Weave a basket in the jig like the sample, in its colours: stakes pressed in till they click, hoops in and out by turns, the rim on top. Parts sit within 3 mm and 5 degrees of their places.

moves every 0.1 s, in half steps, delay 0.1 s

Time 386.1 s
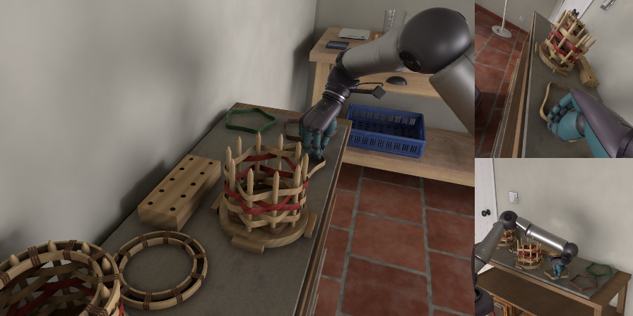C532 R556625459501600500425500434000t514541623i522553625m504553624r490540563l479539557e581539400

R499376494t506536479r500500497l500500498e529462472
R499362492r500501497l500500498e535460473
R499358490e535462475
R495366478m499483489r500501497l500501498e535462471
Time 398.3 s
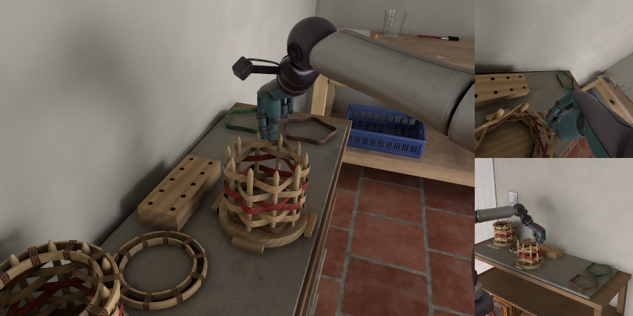C532 R521591418500600500471500596000t515543623i524551625m506551625r490541560l478540554e585545322

R502512502
R502514500t500506499i499494499m500497499r500500501l500500501
R502516500r500500502
R502518500l501499502
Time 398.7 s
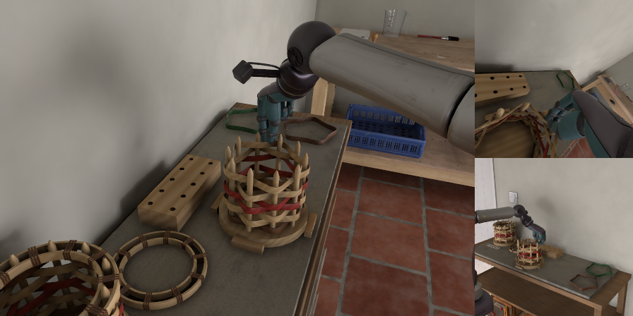C532 R521592418500600500471500596000t515543624i524550626m506550625r490541561l478540555e585545322

R502522500
R502526498
R502530498498500498500
R502532498
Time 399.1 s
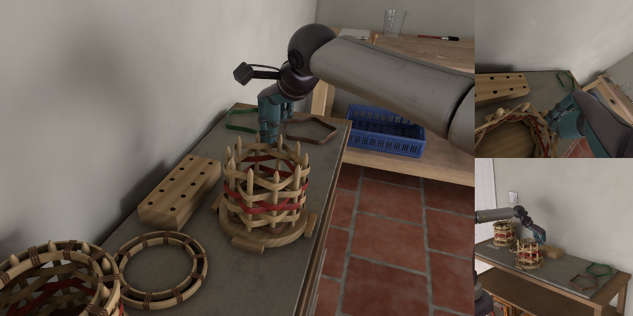C532 R521593419499600501471499596000t515544624i525550626m506550625r490541562l479539557e585545322

R500500502500500500500
R500498500500500498500
hold
Rt501506498
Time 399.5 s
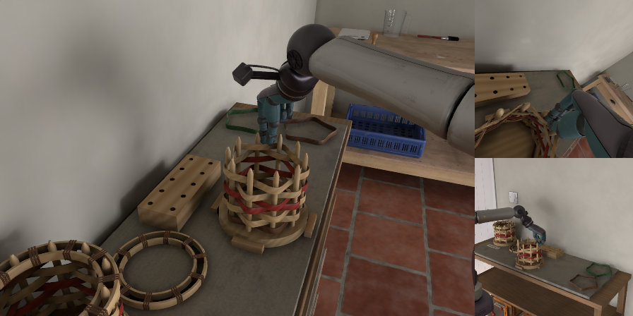C532 R521593419500600500471500596000t515543624i524549625m506550625r490541562l479539557e585545322

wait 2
R504500499
R504502499498500500500
R504506499
R504510499t501504499i499499499m500498499
R504514499t501506498i498496498m500497498
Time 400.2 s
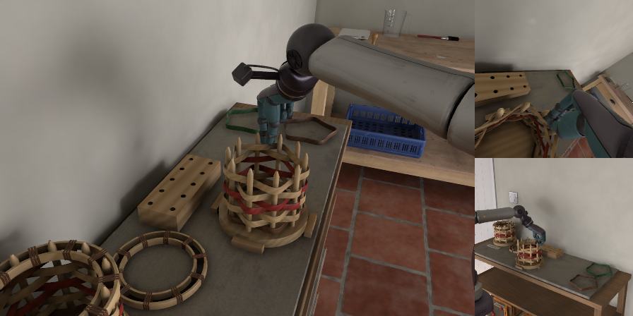C532 R521593418500600500471500596000t515543624i525549625m506550625r490541562l479539557e585545322

R504518499
R504522499m500497499
R504526497
R504528497
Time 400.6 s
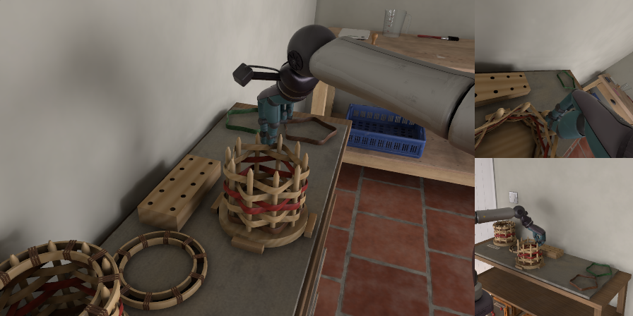C532 R521593418499600500471499596000t515543624i524549625m506550625r490541562l479539557e585545322

R504532497
R504534497
R504536497
R504538497
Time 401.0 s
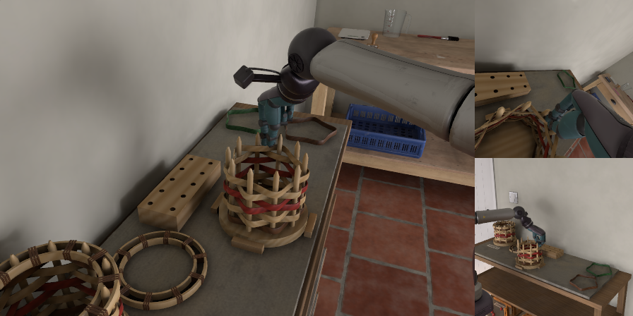C532 R521594418499600500471499596000t514543624i524549625m506550625r490541562l479539557e585545322

R504540497
R504540497
hold
R503532496
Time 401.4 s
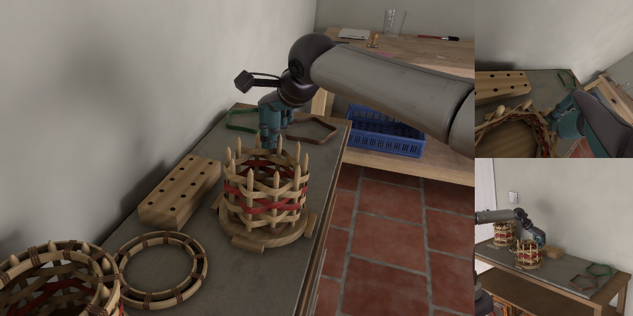C532 R521597419499600500472499596000t514544623i524549625m506551625r490541562l479539557e585546322

R503530496
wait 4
R504510497
R504488497
R504458499e505490505
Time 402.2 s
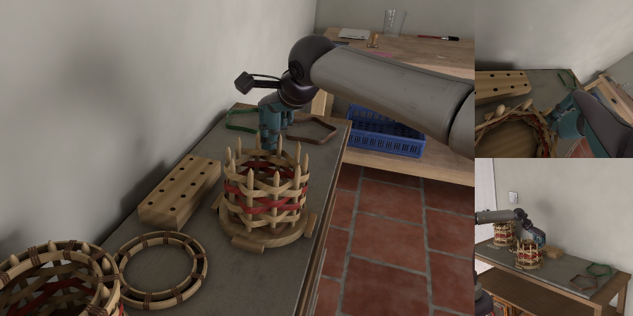C532 R521597419499600500472499596000t514544623i524549625m506551625r490541562l479539557e585546322

R504430499t501505499i499499500m500498499r500500501e507482509
R504418503t501505499m500498499l500500501e508480513
R505430505t501506498i499499499e506480513
R504456503t501507498m500497499e503488510
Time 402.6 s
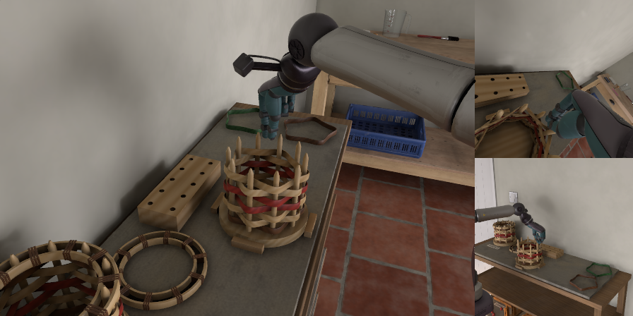C532 R521586418500600500471500596000t515543624i523550626m506550625r490541563l479539557e586543324

Rm500497498e501494506
Rt501508497m500496498l500500499
Rr500500499
Rt501506498m499497498r500500497l500501498
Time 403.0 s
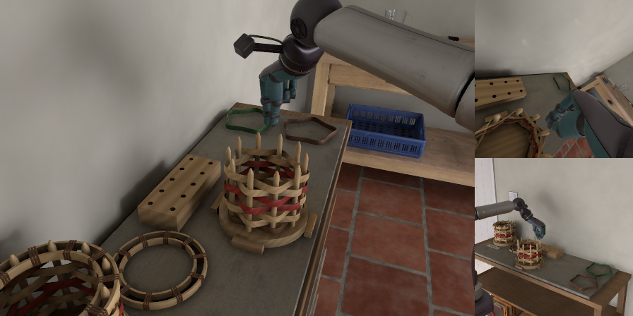C532 R521582418500600500471500596000t514543624i523548625m507550625r490541563l478539557e587542324

Rt501502499i500501500m499499499
Ri501501500r500500499l501500500
Rt501503499r500500501
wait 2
Rt500503499m500499500
hold
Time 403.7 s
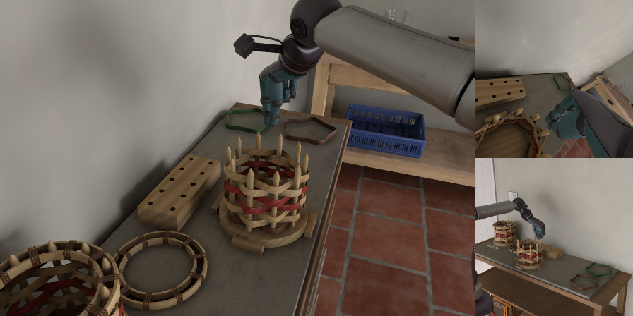C532 R521582418500600500471500596000t514541624i524548625m506550625r490541562l479540556e587542324

Ri501502500
Rt500502499
hold
Rr500500501
Rt500503499
Rr499500500
Rr500500499
hold
hold
hold
hold
Rl500500499
Rm500499499
hold
hold
hold
hold
Rr500500499
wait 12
R505500505i501504501
R515504518498498500500t500501499m500501500
R527512539498494500500t500494500i502510501m500508500r500500502l500500502
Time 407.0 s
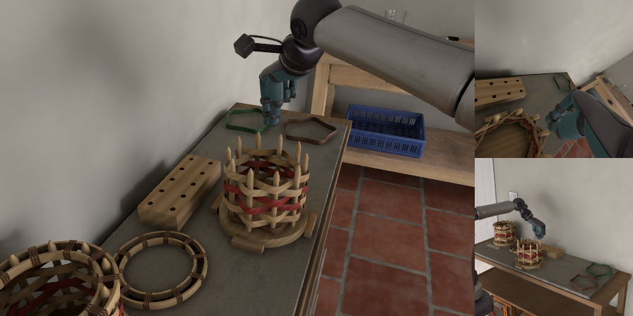C532 R521582418500600500471500596000t514541624i524548625m506550625r490541561l479540555e587542324

R545524563500484500500t500486500i501516501m500514500
R557536583500472502500t500485501i501516501m500514501e521448550
R567546596500466502500i500511500r500500502l500500502e529434569
R572550601500464502500t500496500i499505499
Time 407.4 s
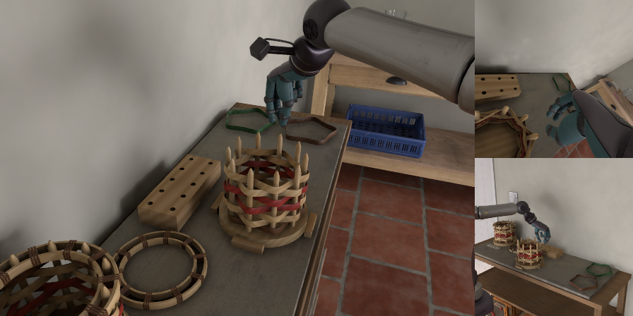C532 R529587429500600499461501592021t514528624i525565627m506564625r490541563l478540557e590533333

R574552601500466500500i499501499r500500502
R574552603502466500500r500500502l501500501
R572550603502466500500t501501501i499499500e539446626
R572548603502464502500e535458628
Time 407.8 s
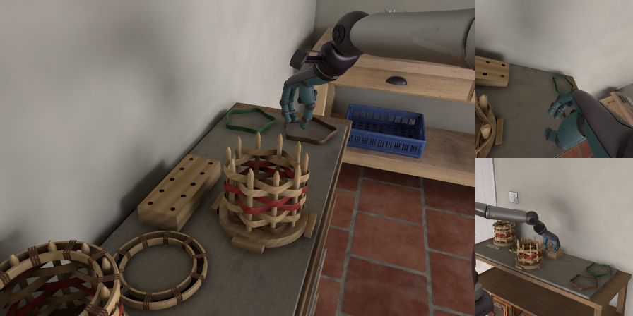C532 R540595445500600498445502584025t514526624i524567626m506566626r490541565l478539559e595524347

R574548601500464502500t501501500e527474628
R574548601502464502500e515488625
R574550603502464502500e502504623
R572550603502466502500
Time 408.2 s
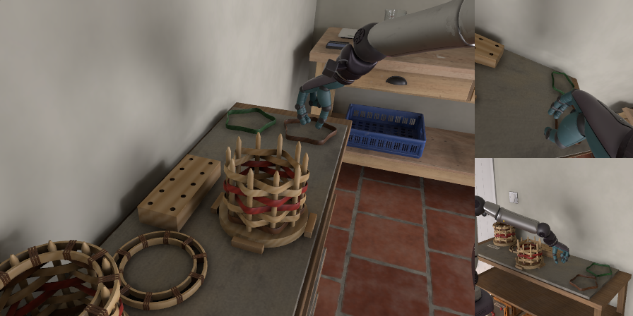C532 R553605464500600499427501568024t515528624i524566626m506566626r490541566l479539559e599519374

R569550596500466502500
R559550581500470502500
R544554559500478502500
R529558535
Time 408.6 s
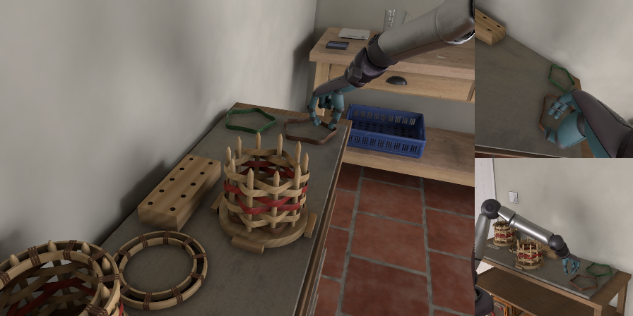C532 R564614480500600499415501553024t515528624i523566626m506566626r490541566l479539559e598523392

R516544516
R507522505502500500500
hold
hold
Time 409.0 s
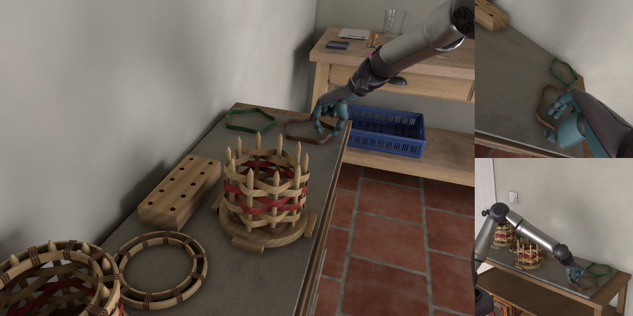C532 R566621483500600499413500550024t515528624i523566626m506566626r490541566l479539559e597526397

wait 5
R502498498
hold
hold
R503508496t500504500i500495500m501494499
R505516495
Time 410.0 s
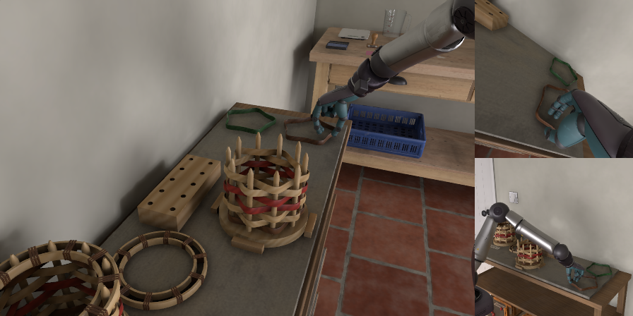C532 R566621483500600500414500550024t515528624i523566626m506566626r490541566l479539559e597525396

R505522495t500504500i500494500m500494500
R504522497t500504500i500494500m500495500
R502518500t500504500i500494500m500495500e489508506
R502512500t500504500i500494500m500495500
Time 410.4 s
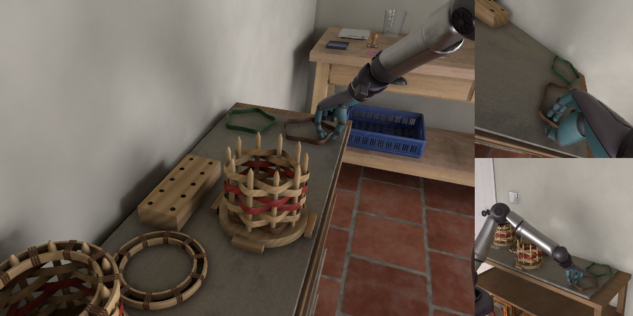C532 R567624482500600500414500550012t515532624i524559626m506559625r490541566l479539559e597526397

Rt500504500i500494500m500495500
R502502498t500504500i500495500m500495500
Rt500504500i500496499m500496500
Rt500501500m500499500
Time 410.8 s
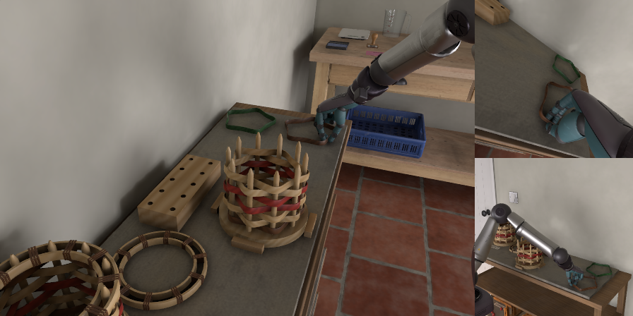C532 R567626483500600500414500550001t515537625i524552626m507553626r490541566l479539559e596527398

Rt501516494i498491496m499493496r500500499l500500499
Rt503530485i495485493m498486491r500500497l500500497
R502500500t506539477i494480490m498481488
R502496500t506537478i496479489r500500497l501500497
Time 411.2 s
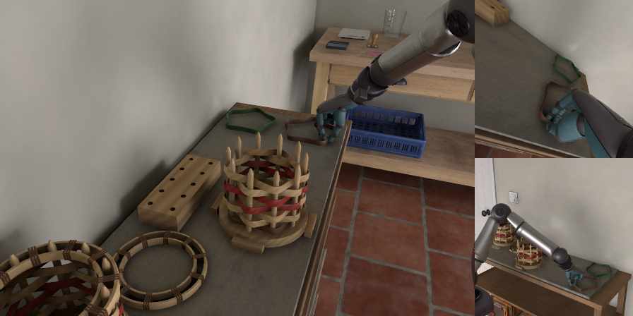C532 R567626482500600500414500550000t515539624i522551625m507552625r490541565l479539558e595527398

R502474498i499478489r500500497
R499444496t504536479l500501498
R497408492i494479490r500500497l500500498
R494384489
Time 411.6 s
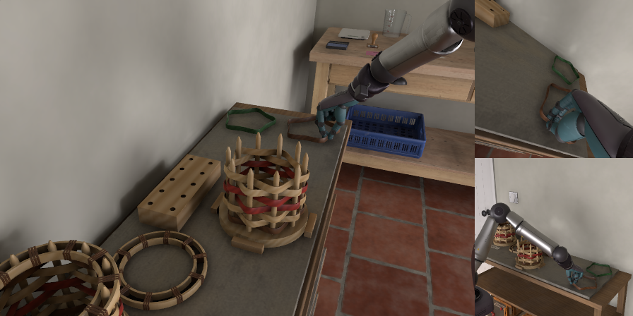C532 R567622482500600500414500550000t516540623i523551626m506551625r491540561l479540555e597525396

R491378477500504500500r499501497l500501498e528466438
R482386458500508500500
R466410430502514500500
R455436403502518502500i493480490r500501498l500501498
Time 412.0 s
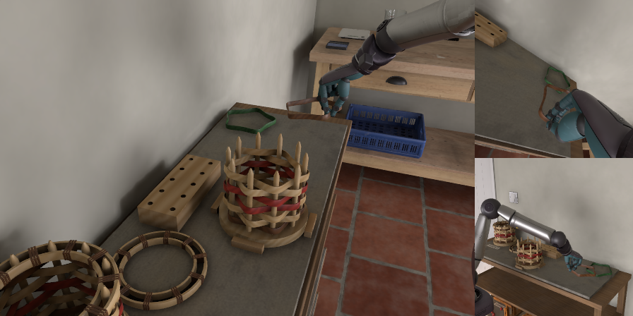C532 R564601478500600500415500553000t516540623i525550626m506551625r490541558l478541552e603518382

R449454388502522502500
R446462382502524502500
R446462382502524502500e583474426
R444464382502524502500e594478447
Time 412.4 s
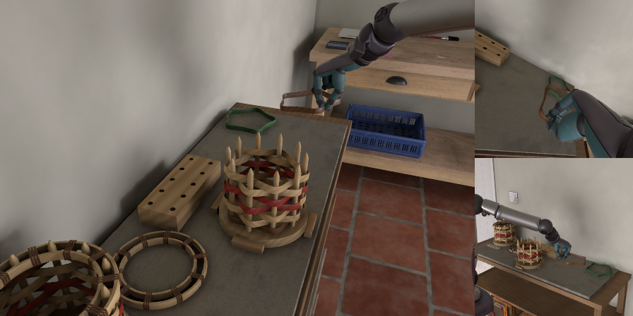C532 R556593462499600501422499562000t516540623i524551626m506551625r490542556l478542551e612513369

R444462382502524502500e597482471
R442462383502524502500e590486492
R442462383503524504500e573490504
R444462382503524504500e549494506
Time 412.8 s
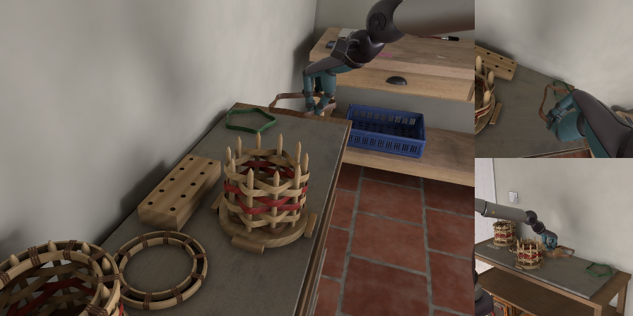C532 R546587441499600503431497572000t516540623i524551626m506551625r490542556l478542551e628510362

R444462384503524504500e524498495
R444460382502524502500
R444460382502524502500
R444462382502524502500
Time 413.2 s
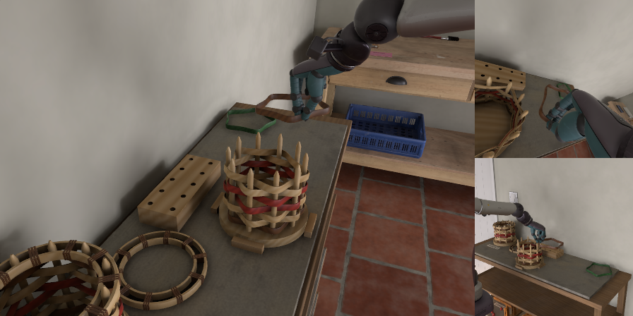C532 R536581421498600505442495581000t516540623i524551626m506551625r490542556l478542551e634509362

R446462382502524502500t503536479i494479489r500501500
R446464382502524502500
R446464384502526502500
R449474390502524502500
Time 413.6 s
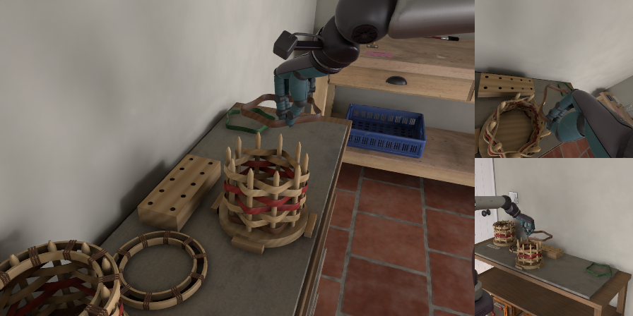C532 R526574401497600507454493589000t516540623i523551626m506551625r490543556l478542551e627512350

R458508413500518502500
R472544439
R488568471498506500500
R496570488500502500500
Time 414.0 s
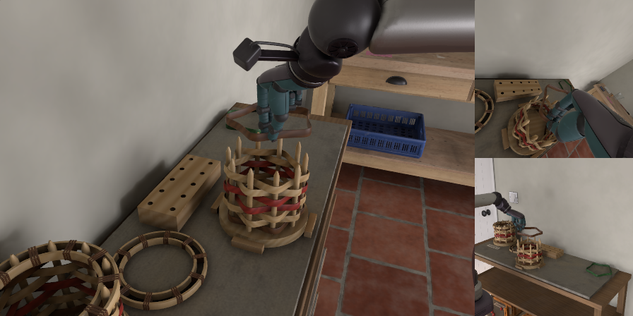C532 R518574385497600508465491593000t516540623i523551626m506551625r490543556l478542551e619517338

R502548500
hold
R504506501
hold
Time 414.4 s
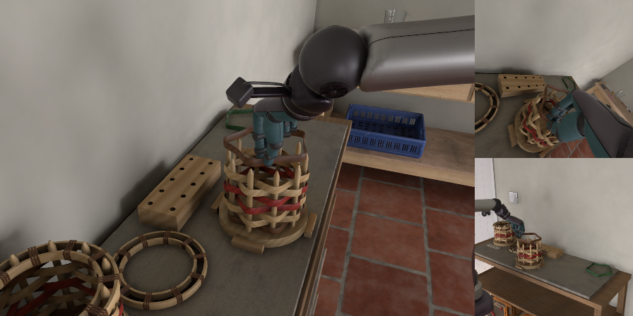C532 R517583384498600508466491594000t516540623i523551626m506551625r490543556l478542551e616519335

Rt502536480
hold
hold
hold
